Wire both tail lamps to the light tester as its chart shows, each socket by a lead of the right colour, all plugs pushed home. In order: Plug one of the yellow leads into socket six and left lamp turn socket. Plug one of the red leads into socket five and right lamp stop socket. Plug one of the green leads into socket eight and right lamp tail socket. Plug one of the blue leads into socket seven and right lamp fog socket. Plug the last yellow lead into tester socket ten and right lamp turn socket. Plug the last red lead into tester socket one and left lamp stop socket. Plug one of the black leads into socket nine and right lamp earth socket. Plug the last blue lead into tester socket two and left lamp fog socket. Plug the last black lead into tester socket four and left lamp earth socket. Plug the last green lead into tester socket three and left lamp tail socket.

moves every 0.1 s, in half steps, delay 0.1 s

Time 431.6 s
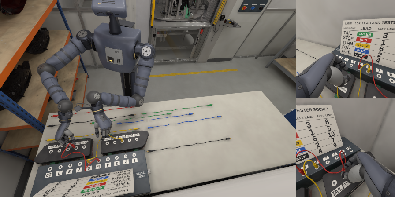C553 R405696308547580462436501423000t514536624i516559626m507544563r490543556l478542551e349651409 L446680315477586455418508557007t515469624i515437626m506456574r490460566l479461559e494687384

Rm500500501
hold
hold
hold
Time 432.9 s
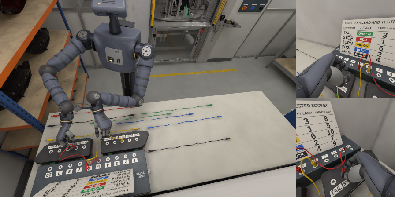C553 R405700308547580462436500423001t515536625i516559626m507544564r490543556l478542551e350653410 L446680315477586455418508557007t515469624i515437626m506456574r490460566l479461559e494687384

hold
R500504500
R500508500t501513495i501487495r500500501l500500501
R500512500t501517494i502483494
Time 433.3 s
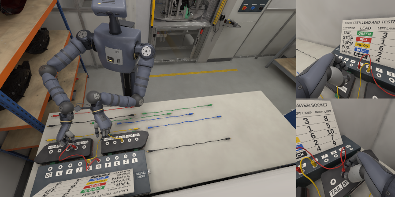C553 R405700308547580462436500423001t515536625i516559626m507544564r490543556l478542551e350653410 L446680315477586455418508557007t515469624i515437626m506456574r490460566l479461559e494687384

R502518500t502521492i504479492r499500500l501500500
R502522500t502524490i504476490m500501499r500500499l500500499
R500524500t503527488i504473487
R498526500t503530486i501470484e504506499
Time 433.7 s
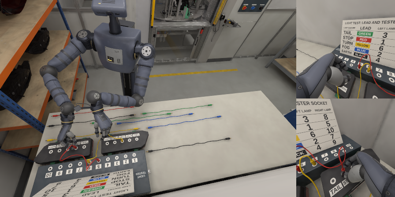C553 R406702308547579461436500423000t515537624i520558626m507545564r490543557l478542551e350655410 L446680315477586455418508557007t515469624i515437626m506456574r490460566l479461559e494687384

R498532499t504532484i504467482e504506499
R500532500t504534482i506466480
R500532500i506466481
hold
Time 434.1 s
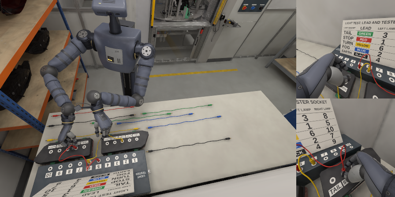C553 R406704308547579461436499423000t515537624i516558625m507545563r490543556l478542551e350655410 L446680315477586455418508557007t515469624i515437626m506456574r490460566l479461559e494687384

hold
hold
R500522500
R500518500502500501500t503527488i504474487
R500510500t501509497i501490497
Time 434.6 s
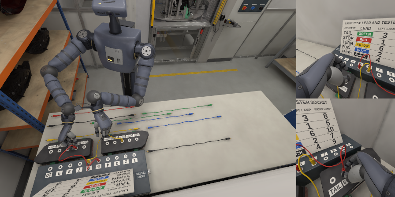C553 R406704308547579460436499423000t515537624i517558625m507545563r490543556l478542551e350655410 L446680315477586455418508557007t515469624i515437626m506456574r490460566l479461559e494687384

R500502500502500500500t500499500i500501500
R500496500500500500500t500498500i500502500
R500494502t500497500i500503500
R499488502
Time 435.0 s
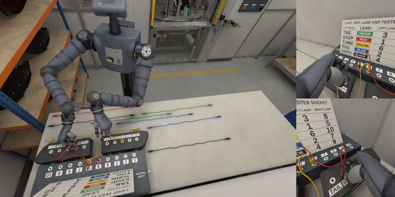C553 R406704309547579460436499423004t515534624i517561626m507545563r490543556l478542551e350655410 L446680314477586455418508557007t515469624i515437626m506456574r490460566l479461559e494687384

R497482505
R492474508t500498500i499500500m500499503r500499502l501499502
R486464511502500501500m500498507r500499504l501498503 L502500500500500498500
R483460516506498509500r500499503l501498505e482462502 L507500494501504494500
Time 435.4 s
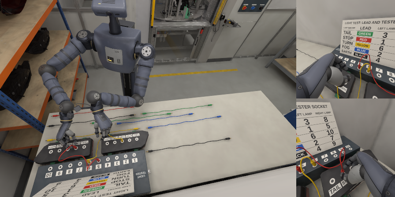C553 R404699310546579461436499423006t515532624i516562626m507545565r490542557l478541552e348654411 L446680314477586455418508557007t515469624i515437626m506456574r490460566l479461559e494687384

R487462522510498516500m500500503r500499506l500500504 L514498491504508489500
R489472523513498522500m500500502l500500502 L522498487505510487500
R491480525518498527500m499500502r500499505l500500502 L527500484504512483500
R491482525521498530500r500500502 L526500480506514480500
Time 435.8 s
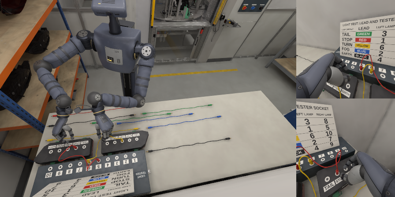C553 R401692315536588468437497422006t515532624i516562626m507543570r490540564l478540557e345646411 L450680312482589458423513562007t515469624i515437626m506456574r490460566l479461559e496686383

R491482525519498530500m500500502r500500502l500500502 L528500479506516480500
R492482520516498527500m500500502 L530500479505516478500
R495484515516498523500m500500502l501500501 L532498478507518476500
R497484513515498521500m500500502e517468484 L535498475506520474500
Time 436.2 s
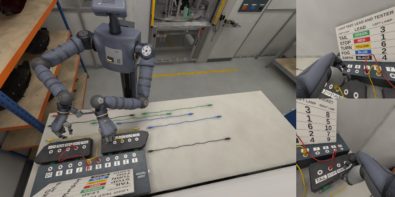C553 R398688320517597481439495421006t515532624i516562626m506543572r490540566l478540559e348639407 L457680308492593464434523572007t515469624i515437626m506456574r490460566l479461559e502684379

R496484511513498520500l501499501 L537500473506520472500
R498484509512498518500 L537500473508520472500
R498484509512498518500 L537500475508520472500e539478483
R498482509512498518500 L537498475508520472500
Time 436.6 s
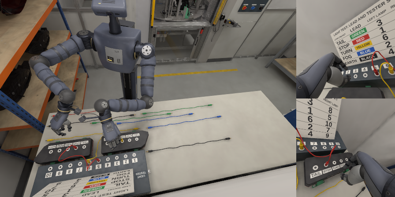C553 R397685323503600491441495419006t515532624i516562626m506543574r490540566l479539560e351633404 L465680302508595469452531582007t515469624i515437626m506456574r490460566l479461559e510680376

R496484511512498518500 L537500475508520473500
R498484511510498516500 L535500475506520474500
R498486509510500516500 L532500478505518476500
R499490506509500512500 L523498484504514483500
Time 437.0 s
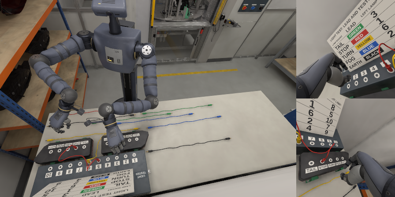C553 R396682326490599500443494418006t515532624i516562626m506543574r490540566l479539560e355629402 L474680296523593472472534590007t515469624i515437626m506456574r490460566l479461559e518675373

R501494504506500507500 L514500491504508489500
R499498502 L507502494
R498498500 L501500498500502498500
hold
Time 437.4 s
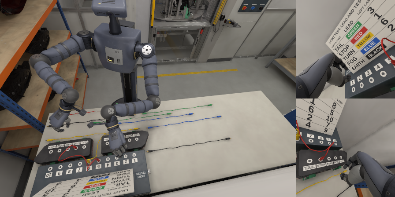C553 R396680326485599503443494418006t515532624i516562626m506543574r490540566l479539560e357627400 L477680294528592473479534592007t515469624i515437626m506456574r490460566l479461559e521673373

hold
hold
B495500502
B486500507
B476500512
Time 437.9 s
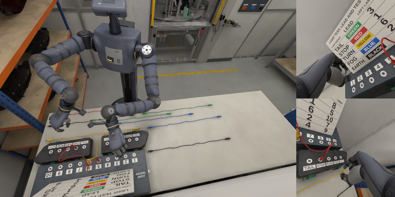C553 R396681326485599503443494418006t515532624i516562626m506543574r490540566l479539560e357627401 L477681295529592472480534592007t515469624i515437626m506456574r490460566l479461559e521673373

L502494510 B467499517
B459499521
R505498503 L503498505 B452499524
B445499527
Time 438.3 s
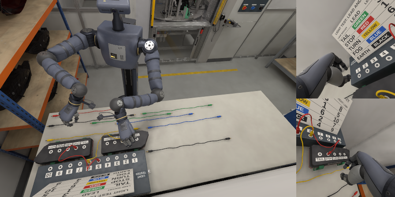C553 R406680337485599503447494415006t515532624i516562626m506543574r490540566l479539560e364627409 L489680309530592474475534591007t515469624i515437626m506456574r490460566l479461559e529673390

L500498502 B440498530
B436498532
L503496503 B433498532
B432498533
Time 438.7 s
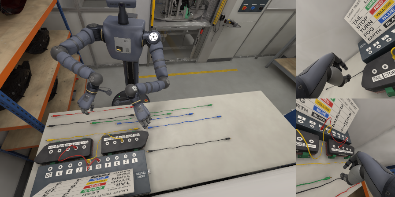C553 R425681358485599501455494411006t515532624i516562626m506543574r490540566l479539560e376627426 L510680338532592477467534588007t515469624i515437626m506456574r490460566l479461559e542674422

B433498534
B435498532
B438498530
B443498528
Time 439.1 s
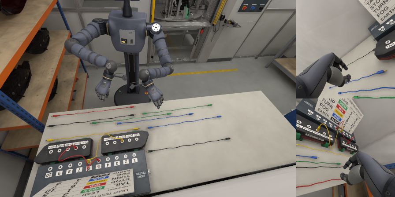C553 R443680385485599499465494407006t515532624i516562626m506543574r490540566l479539560e388627447 L530680373534592480458534584007t515469624i515437626m506456574r490460566l479461559e553674460

B449499525
B456499521
R497502497 B464499518
R497502497 L497502495 B473499513
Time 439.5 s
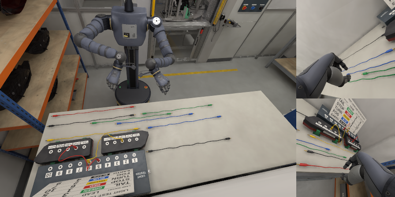C553 R455680406485599498472494404006t515532624i516562626m506543574r490540566l479539560e395627464 L542680402536592482452534581007t515469624i515437626m506456574r490460566l479461559e559674490

B482500507
B492500503
B504500507
B518500520
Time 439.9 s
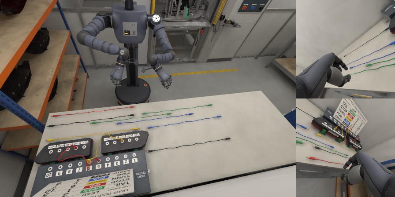C553 R458680415485599498475494403006t515532624i516562626m506543574r490540566l479539560e397627470 L546680413536592483450534579007t515469624i515437626m506456574r490460566l479461559e560674501

R504504493 L505506495 B531501535
B543502549
R509504496 L509506496 B552502557
R506502499500498502500 B556503560
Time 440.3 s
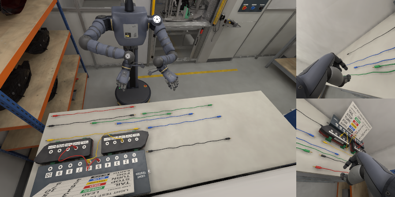C553 R475680402486599496484494402006t515532624i516562626m506543574r490540566l479539560e408627452 L562680408538592487442535574007t515469624i515437626m506456574r490460566l479461559e569674498

R502502500 B556503561
B553503557
B546502549
B535501538
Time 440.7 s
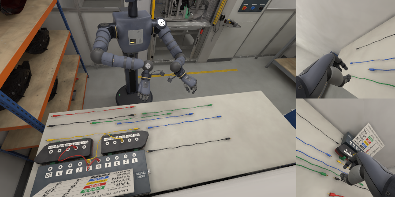C553 R511681382486599494503494400006t515532624i516562626m506543574r490540566l479539560e436627419 L595680404539592494430534563007t515469624i515437626m506456574r490460566l479461559e585674493

R495496503 B522501524
L493494506 B509500510
R489494507500502498500 L491494504
R491494506 L491494504
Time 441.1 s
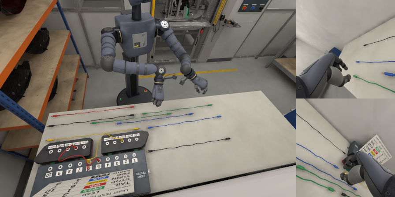C553 R528681375486599493511495401006t515532624i516562626m506543574r490540566l479539560e450627407 L611681404539592498425534557007t515469624i515437626m506456574r490460566l479461559e593674493

hold
hold
hold
hold
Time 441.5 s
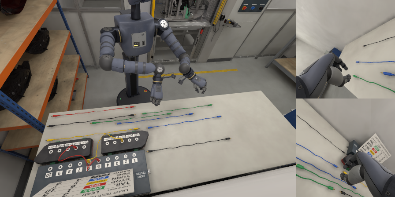C553 R526680375487599493510494401006t515532624i516562626m506543574r490540566l479539560e449627407 L609680404540592497425534557007t515469624i515437626m506456574r490460566l479461559e592674492

hold
hold
hold
R498504500499500504500 L508504500503502497500
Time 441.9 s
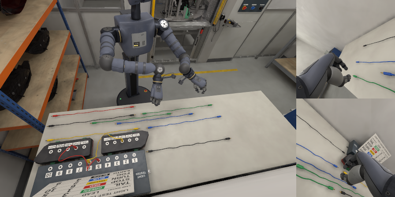C553 R526680376487599493510494401006t515532624i516562626m506543574r490540566l479539560e449627407 L609680404540592497425534557007t515469624i515437626m506456574r490460566l479461559e592674492

R495508503498500509500 L515508501507506494500
R491514506498498517500 L523514503512512491500
R489520507497498523500 L533520503518516488500
R487524507498500525500 L540526503522518487500
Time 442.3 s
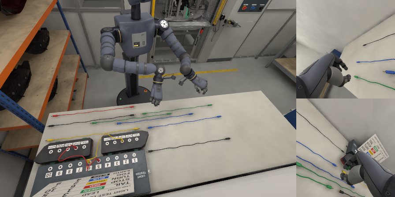C553 R525682376480598492511494401006t515532624i516562626m506543574r490540566l479539560e451627407 L612682404544590500430534562007t515469624i515437626m506456574r490460566l479461559e594673494

R485526507496498528500 L542526503523520484500
R483526508497498530500 L544526502523520484500
R483526508497498530500 L542526503523520484500
R483528508497498530500 L542526505523520482500
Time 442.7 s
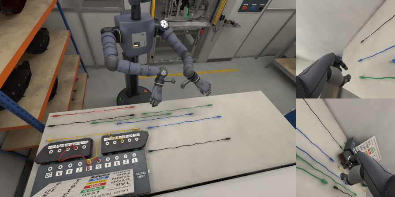C553 R521687378460591489513494401006t515532624i516562626m506543574r490540566l479539560e457629409 L622688405554584508443529577007t515469624i515437626m506456574r490460566l479461559e598671497

R483528508497498530500 L544526504523520482500
R486528509497498530500 L544528504523520484500
R483528508497498530500e536508512 L544528504523522484500
R483528508497498530500 L542526505521522485500
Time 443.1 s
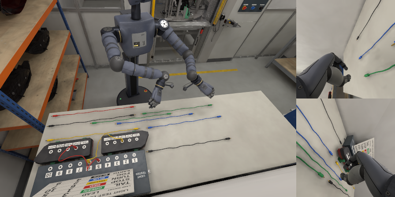C553 R517693379441580487516495401006t515532624i516562626m506543574r490540566l479539560e464631411 L632693406566574514459520589007t515469624i515437626m506456574r490460566l479461559e601670501

R483526508496498528500 L542526505521520485500
R485534507496500526500 L538532506519518485500
R487540505497500521500 L531538503518516488500
R491546504499498515500 L521546503512510491500
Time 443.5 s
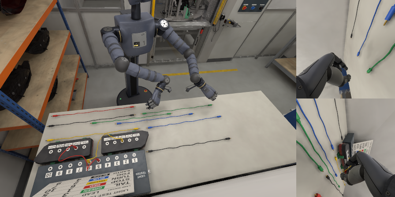C553 R513699381426565484518496402006t515532624i516562626m506543574r490540566l479539560e470635413 L642699407576563514475509596007t515469624i515437626m506456574r490460566l479461559e603668503

R495548503500498508500 L513548501507506494500
R496540501499500504500 L504540501
R498528500 L500528500e498504499
R500514502 L498514500
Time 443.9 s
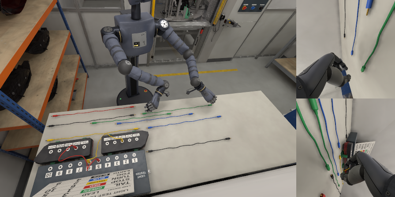C553 R511709381421558483518497402006t515532624i516562626m506543574r490540566l479539560e474642416 L645709407580558514481503598007t515469624i515437626m506456574r490460566l479461559e602670504

R500504502
hold
hold
R498514499 L498514500
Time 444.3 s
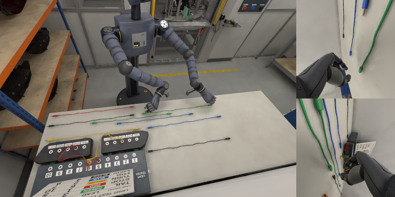C553 R511711382421559483519497402006t515532624i516562626m506543574r490540566l479539560e474643416 L645711407580558514481503598007t515469624i515437626m506456574r490460566l479461559e602670504

R498530499 L498530500
R498542500e510522510 L498542499
R500548500 L498548499
R500544500 L498546500
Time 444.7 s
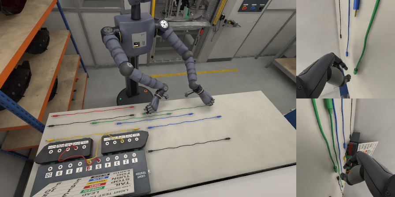C553 R511718381421559483518497402006t515532624i516562626m506543574r490540566l479539560e475647417 L645718407580558514481503598007t515469624i515437626m506456574r490460566l479461559e600672503

R498536500 L498536500
R500524500e498526509 L500522500
R500514502e495524505 L500514500
R498508500
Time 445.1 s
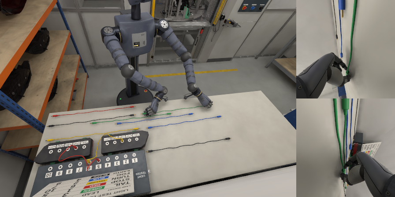C553 R511724381421558483518497402006t514532624i516562626m506543574r490540566l479539560e476653420 L645724407580558514481503598007t514469624i515437626m506456574r490460566l479461559e597675502

R498506500 Lt502500501i500501500
hold
Rt502503501i501495500 Lt502497501i501506500
Rt502504501i501494500 Lt502494500i501507500
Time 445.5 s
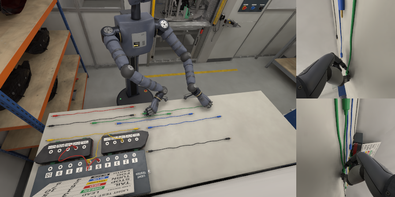C553 R511724381421558483519496402006t514532624i515562626m506543574r490540566l479539560e476654420 L645725407580558513481504598006t513468625i515437626m506456574r490460566l479461559e597675501

Rt501505500i501493499 Lt502493499i501508499
Rt501507499i501491499 L500506502500500502500t501493499i501509499
Rt502503499i501494499 Lt501495499i501508498r500500499
Rt502507498i502490497m500500499r500500499l500501499 Lt502491497i502513495m500500497r500500497l500500498
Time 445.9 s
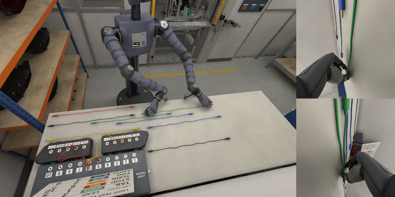C553 R511724381421558483519496402001t514535625i515559627m506543574r490540566l479539560e476654420 L644724407580558513481504598001t514464625i515440627m506456574r490460566l479461559e597675502

Rt502512496i502486495m500500497r500500497l500500497 Lt503486495i503517493
Rt502515495i503484493 Lm500500497r500500497l501500497
Ri503484494m500500497r500500497l501500497 Lm500500497r500500497
Ri503483494m500500497r500500497 Lm500500497r500500497l501499497
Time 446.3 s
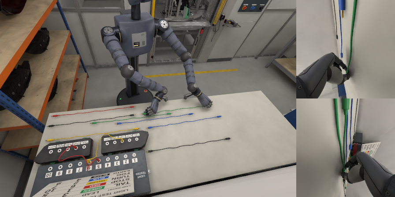C553 R511724381421558483519496402000t514536624i516559626m506543571r490540564l479539557e476654420 L645724407580558513481504598000t514464624i516441626m506456571r490460563l479461556e597675502

Rm500500497r500500497l501501498 Lm500500497r500500497
Rt502513496m500500497r500500497l500500498
Lm500500497r500500497l500500498
Rt502515495i503481493m500500497r500500497l500500498 Lt502485494i503518493m500500497
R499502502t503517494i504480492m500500497l500501498 L500502500t503483494i504520492m500500497r499499498l500499498
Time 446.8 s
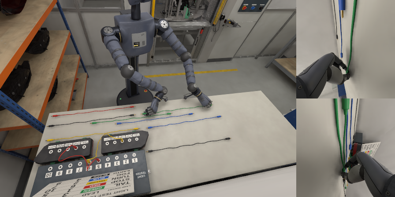C553 R511724381421558482519496402000t514536624i516559626m507544567r491540560l479539554e476654420 L645724407580558513481504598000t514464624i516441626m506456567r491460559l479460553e597675502

R500496502i504479492m500500497r499501498 L500496500m500500497l500499499
R502478501m500501498l500501499 L498480500
R504462501501500498500t503518494m500501498r500501499l500501499 L494462499500500502500m500499498r500499499l500499499
R507438496500502492500t503513496i499485494r500501499 L489438498497498507500t504485495i499517493
